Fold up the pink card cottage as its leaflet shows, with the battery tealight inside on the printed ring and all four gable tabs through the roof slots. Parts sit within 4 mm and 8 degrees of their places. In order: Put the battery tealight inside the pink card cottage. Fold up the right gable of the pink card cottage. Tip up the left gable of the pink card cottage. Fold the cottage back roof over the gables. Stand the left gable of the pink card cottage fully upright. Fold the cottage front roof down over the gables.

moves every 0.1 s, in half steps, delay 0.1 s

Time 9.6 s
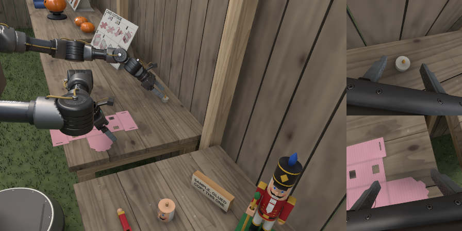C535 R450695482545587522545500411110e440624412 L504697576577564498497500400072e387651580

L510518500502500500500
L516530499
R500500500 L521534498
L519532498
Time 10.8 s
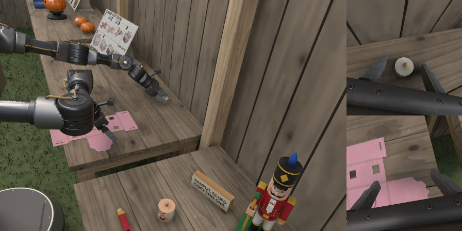C535 R450695482545587522545500411110e440624412 L509706576576564498497500400072e395649568

L500500500500500500460
hold
hold
hold
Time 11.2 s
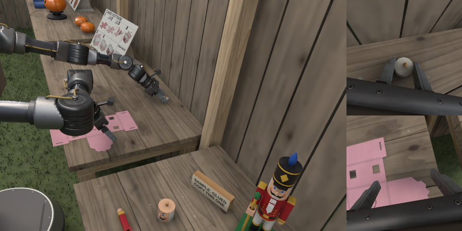C535 R450695482545587522545500411110e440624412 L509706576576564498497500400036e395649568

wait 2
R493504496496500511500e502486498 L496488497
R487510491492500521500e502470500 L489476492
R482512488489500526500 L479460484
R478512487488500530500 L467454471500504500500
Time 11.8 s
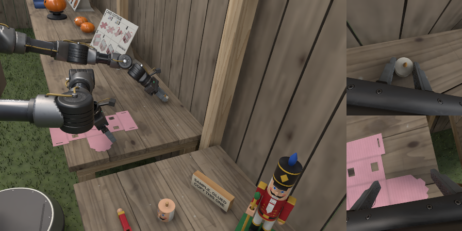C535 R449696481538590519545500411110e440621412 L508704575576564498497501400036e393650572

R478512485487500532500 L450460455500516500500
R481514484486498530500 L435478438500528500500
R480514486486498530500e496440520 L424492430498534500500
R480512490488500530500e495432525 L421498427498536502500e451524539
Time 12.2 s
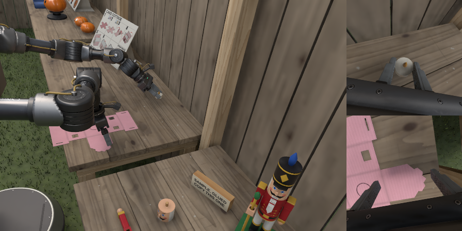C535 R444699478517598511545502411110e440621413 L498696566576564491487501401036e383653584

R485510491491500525500e494462519 L419498425498536502500
R487516491495500517500e498498510 L420502423500536500500
R495518493496500507500e498498512 L420500423500536500500
R497522495e498500510 L418500422500536502500
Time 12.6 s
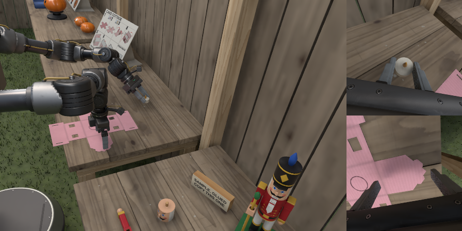C535 R441702476499600503545503411110e439612417 L481695551572564472463501407036e374658592

R498520500 L417502424498536502500
R500516502500500500500 L417502426498538502500
L417504424500538502500
L417504424500536500500
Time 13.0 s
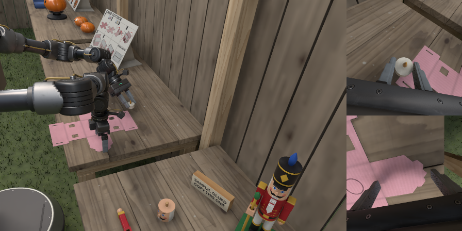C535 R440706476498600503545503411110e439613418 L463696535562564455440501420036e367660596

R500500500 L415504424500536500500
L415504426498538502500
L415504426498538502500
L416508428500536502500
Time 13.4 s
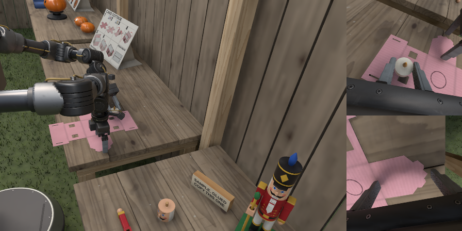C535 R440707476498600503545503411110e439614419 L446696519548564440422501438036e364662597

L425518436500528500500
L439526447500518500500
L460526464
L478520479
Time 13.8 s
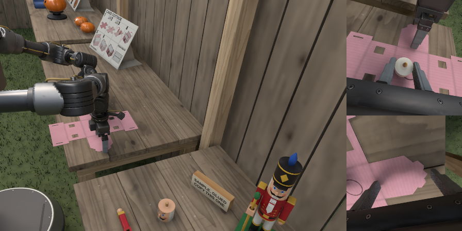C535 R441707476498600503545503411110e439614419 L430700506535564432411501455036e363666596

L489510492
hold
L500500500
hold
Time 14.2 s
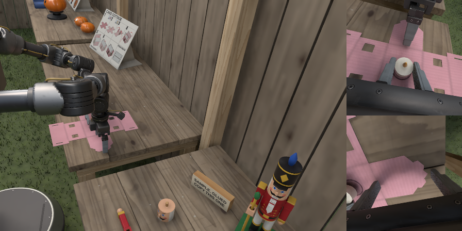C535 R441707476498600503545503411110e439614419 L427703503534565432411501455036e362668595

hold
R498504500 L500506500
R498506500 L502514500
R498508502 L502518498
R500508502 L500516498
R500506502 L498514500
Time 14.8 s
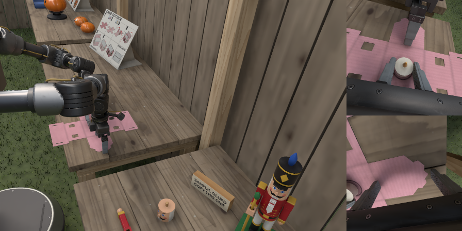C535 R440708476498600502545503411110e439615419 L427705503534564432410501455036e362669595

R497502504 L500512502
R496502507
R496502509
hold
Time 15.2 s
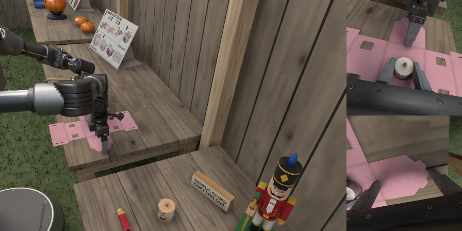C535 R440708477499600502545502411110e438615420 L427706503535564431410500455036e361670595

hold
R499494506
R498486508
R496474507
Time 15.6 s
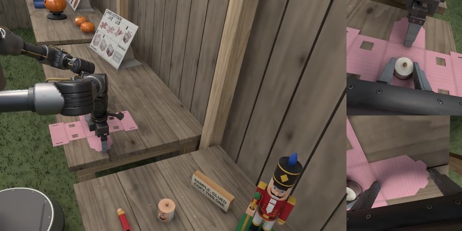C535 R440708477499600502544502410110e438615420 L427706503535564431410500455036e361670595

R496464509
R496464511
R496472509e495466505
R500484500e496468499
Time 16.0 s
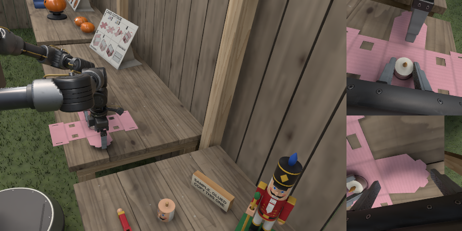C535 R439701478499600502544502410110e438609421 L427706503535564431411500455036e361670595

R506496491e500482490
R508516489
R505532493
R502540498
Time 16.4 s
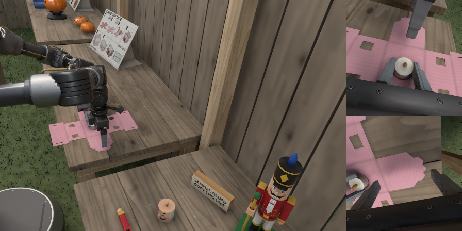C535 R440701477499600502545503411110e438607420 L427706503535563431411500455036e361670595

R502536500
R502522500
hold
R502502500500500498500
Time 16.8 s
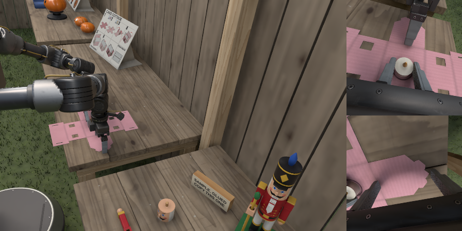C535 R440708476498600502545503411110e438612420 L427706503535564431411500455036e361670595

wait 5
R502500500
hold
hold
R502502498
R504502499500498502500
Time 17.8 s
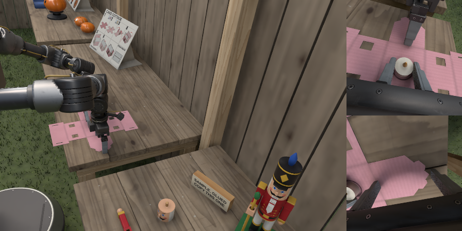C535 R440708476499600503545503411110e438612420 L427706503535564431411500455036e361670595

R502504498
R502504502
R499506504
R499504506500500500500
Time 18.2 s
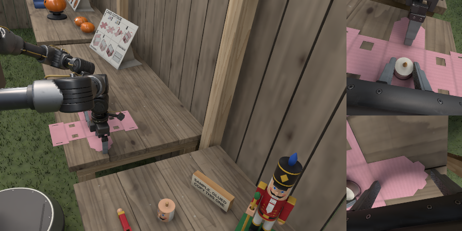C535 R440708476499600502545503411110e438612420 L427706503535564431411500455036e361670595

R496504509
R496504511
R496504509
L500512500
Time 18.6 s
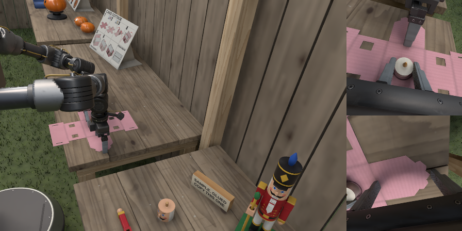C535 R440709477499600501545502411110e438612422 L427706503535564431411500455036e361670595

R499498506
R499490506
R496480507
R496472509
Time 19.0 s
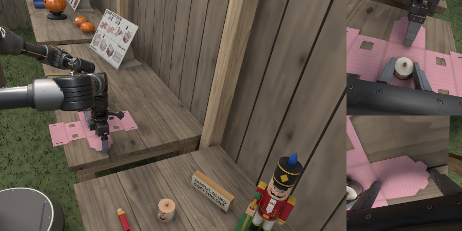C535 R440707477499600501545502411110e438612422 L427706503534564431410500455036e361670595

R495464513
R493460515
R493466515
R494476511
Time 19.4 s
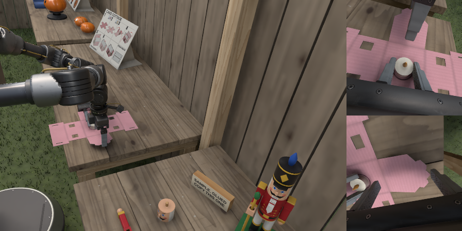C535 R439699479499600501545502411110e437607422 L427706503535564431410500455036e361669595

R500486500
R506496491
R508510489
R505524493
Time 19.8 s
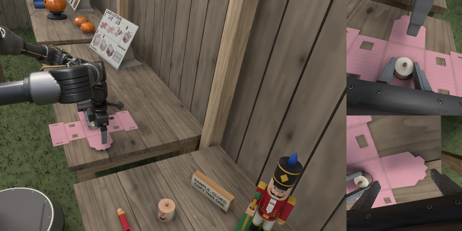C535 R440697478499600502545502411110e437605421 L427706503535564431410500455036e361670594

R503538495
R503546495
R503544495
R503532496
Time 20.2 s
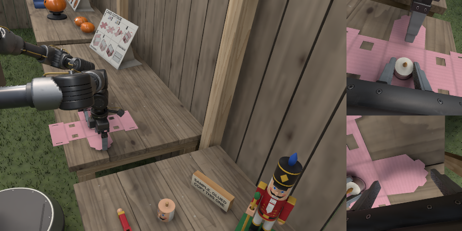C535 R440705477499600502545503411110e438610420 L427706503535564431411500455036e361670595

R502518498
hold
hold
R499500504
R498500508
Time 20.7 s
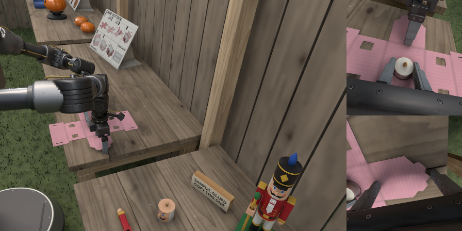C535 R440708476499600502545502411110e438613420 L427706503535564431410500455036e361670595

R498500510
R496500509e498496508
R496498507e499494506
R496492507e497488505
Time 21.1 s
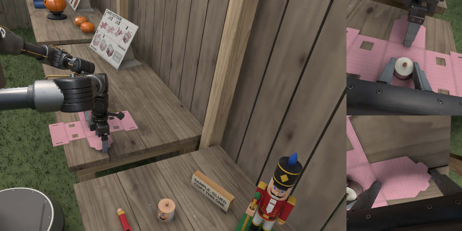C535 R440708477499600502545502411110e438613421 L427706503534564431410500455036e361669595

R496480509e497484504
R493470513502500498500
R493458517508500491500
R489452522511500484500
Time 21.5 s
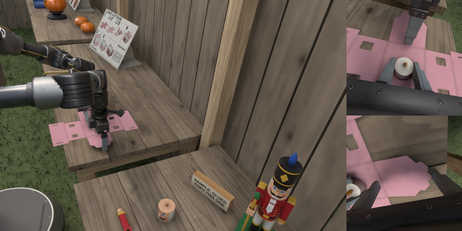C535 R440704478500600502545501411110e437609422 L427706503534564431410500456036e361670595

R484450529514500480500
R481452533515500478496
R480458537515500478500
R483466535513500478475
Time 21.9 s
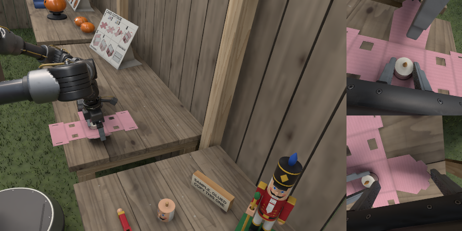C535 R437694482515598509545502411110e436602421 L427706503534564431410500456036e361670595

R487478522510502482500
R494492511505502485471
R497502505505500485500
R497508504507500483472
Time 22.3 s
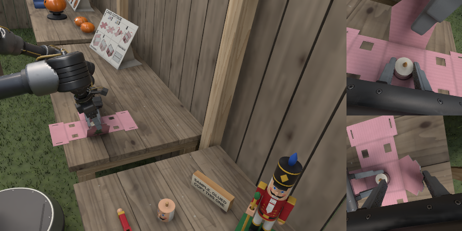C535 R434689487529595515545501411071e434598426 L427706503535564431410500455036e361670595

R495514505507500483500
R492522509509500485481
R492532511509498487500e494518529
R494536511507498487500e488510540
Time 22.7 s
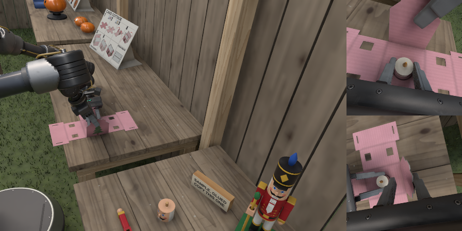C535 R433690488541589520545500411031e433599430 L427706503535564431411501455036e361670595

R489536512505500487500e481508555
R485544511504500489500e483522554
R487554514502500492500e486540550
R492544511502500492500
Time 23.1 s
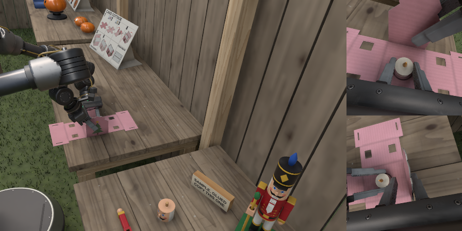C535 R431698491549584524545499411031e430602440 L427706503535564431411501455036e361670595

R493538507
R497530504
R502522502
R502516500
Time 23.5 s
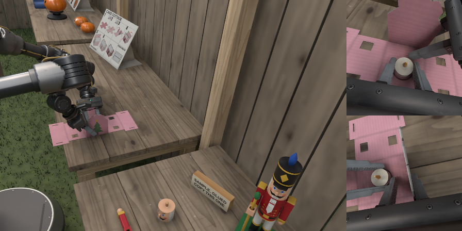C535 R429707493552582524545498411031e429610446 L427706503535564431411500455036e361670595

hold
R502514500
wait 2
L500510500
L500506500
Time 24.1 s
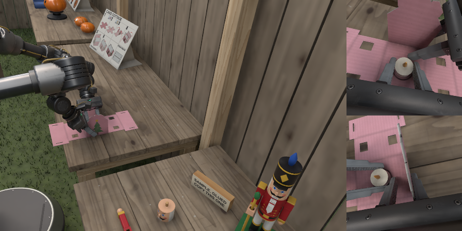C535 R429707493552581525545499411031e429610446 L427706503535564431411501455036e361670595

L502504500
L502500500500500502514
hold
L502500500500500500500
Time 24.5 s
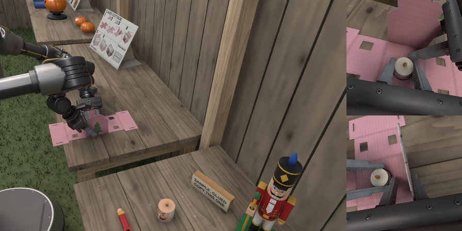C535 R429707493552581526545499411031e429610446 L427706503534564431411500455036e361669594

hold
L501500504
L497498514
L491496527500500500512
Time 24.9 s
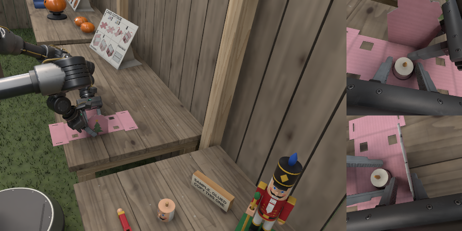C535 R429707493552581526545499411031e429610446 L427705504535564432411501455050e360669595

L479496545502500502500
L469496563504500503521
L462500576505500503500
L460506580505500503526
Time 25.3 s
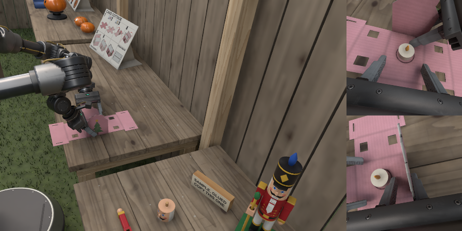C535 R429707493552581526545499411031e429610446 L421704514534566433411501455082e355666601

L462508580505500505500
L464508576507500505513
L472506558
L482504537
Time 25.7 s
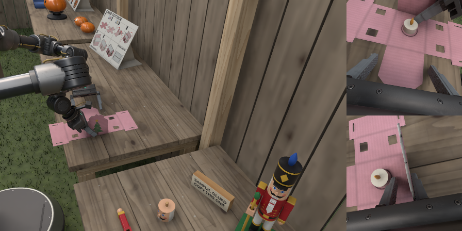C535 R429707493552581526545499411031e429610446 L413705531532570436411500455110e342659610

L493504517502500502500
hold
hold
hold
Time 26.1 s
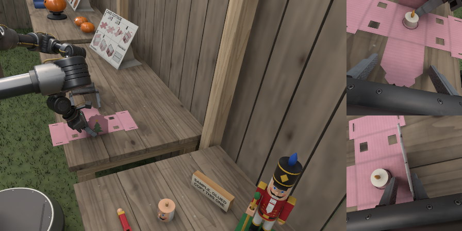C535 R429707493552581526545499411031e429610446 L411706534532571437411500455110e339657612

hold
hold
L504502503
hold
L504502501
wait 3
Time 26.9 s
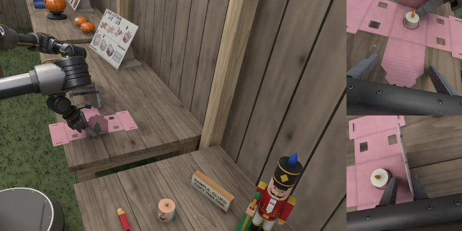C535 R429707493552581526545499411031e429610446 L412706534532571437411500455110e339657612

L502506502
L502510502500502500500
L502510502
L502508500
L502506500
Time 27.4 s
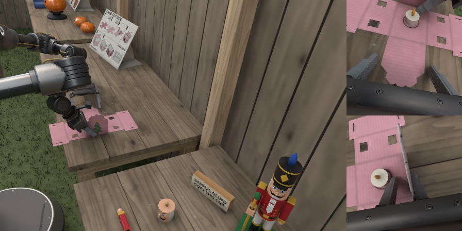C535 R429707493552581526545499411031e429610446 L412707534531571437410500456110e339658612

L502506500500500500500
hold
L502506500500500500481
hold
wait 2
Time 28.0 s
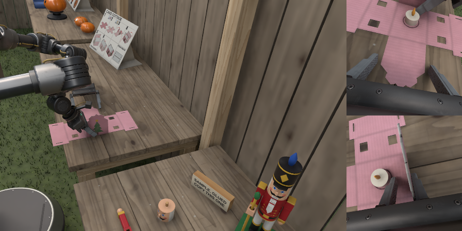C535 R429707493552581526545499411031e429610446 L412707534532570436410500456105e339658612

hold
hold
L502502500502500500491
L504492501
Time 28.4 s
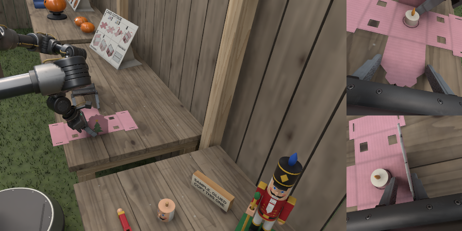C535 R429707493552581526545499411031e429610446 L411707534531570436410500456096e339658612

L504480499
L505470495
L508462489
L514454480
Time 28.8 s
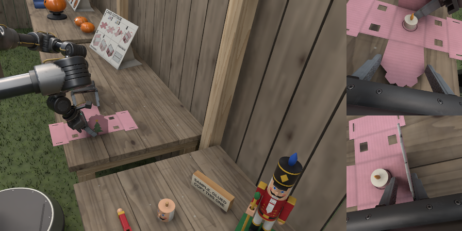C535 R429707493552581525545499411031e429610446 L412701533531571437410500456096e341655612

L518452469
L522456462
L525466454
L528476451
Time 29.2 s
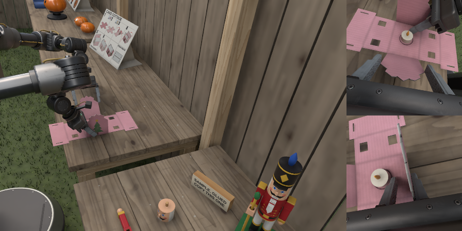C535 R429707493552581525545499411031e429610446 L415693527531571437411500455096e347654611

L531486445
L531498445
L528508453
L521512465
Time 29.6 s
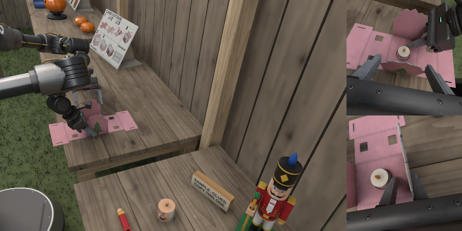C535 R429707493552581526545499411031e429610446 L420689516532571437410500455096e358654605

L512512480
L507508493
L498504508
L491500527
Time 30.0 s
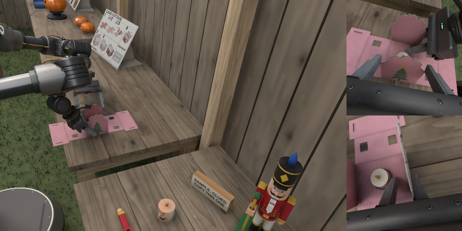C535 R429707493552581526545499411031e429610446 L422690512532571437410500456096e363656601

L484498540
L481502545
L485504536500500500514
hold
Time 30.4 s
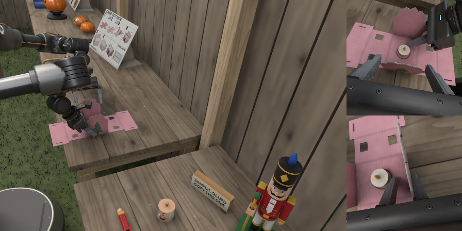C535 R429707493552581526545499411031e429610446 L419689520532570436410500456096e357654606

hold
hold
hold
hold
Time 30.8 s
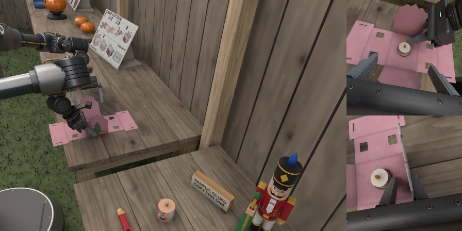C535 R429707493552581526545499411031e429610446 L418689521532570436410501456110e355654607

L507500504
L519494508
L540494516500500502488
L564502527
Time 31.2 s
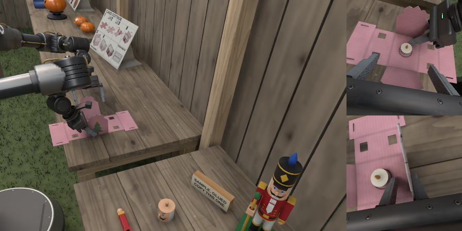C535 R429707493552581526545499411031e429610446 L420689522532570436410500456110e355654607

L584510537500500500475
L593514543
L595522546500500500495
L591536543
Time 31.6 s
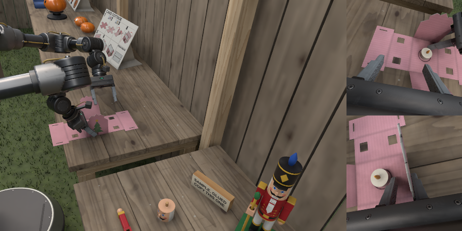C535 R429707493552581526545499411031e429610446 L438690530531570436410500456080e363652603

L578550536
L560560528502498498500
L539558520
L518546510
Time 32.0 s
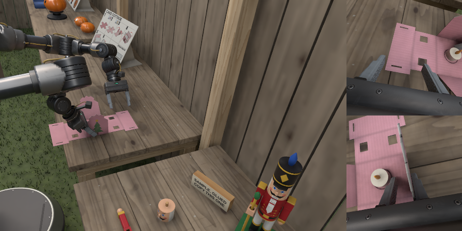C535 R429707493552581526545499411031e429610446 L453701536531570436410500456080e372652597

L505530503
L500516500
hold
hold
